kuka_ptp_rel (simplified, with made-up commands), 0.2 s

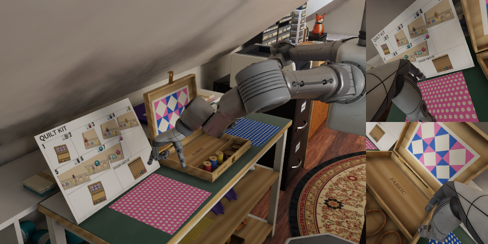R joints 75 34 -91 122 32 -78 97, 554 61 95, 0 0 -100, 95 30 0, 20, tips 14 25 134, 16 76 136, 7 47 80, -11 43 71. L joints 69 100 -102 127 31 -50 101, 545 503 120, 0 0 -100, -90 -43 0, 73, tips 9 10 133, 17 -111 135, 7 -47 81, -11 -43 72. Torso joints 677. Base. Camera -113 1351 738, 52 -75 -40, -82 -57 0

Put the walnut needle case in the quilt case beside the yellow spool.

R: PTP_REL {A1 -0.73, A2 6.50, A3 -0.47, A4 1.01, A5 -0.60, A6 4.31, A7 -2.14}
R: GRIP(20.3)
L: PTP_REL {A1 0.06, A2 0.08, A3 0.01, A4 0.00, A5 0.13, A6 0.05, A7 -0.12}
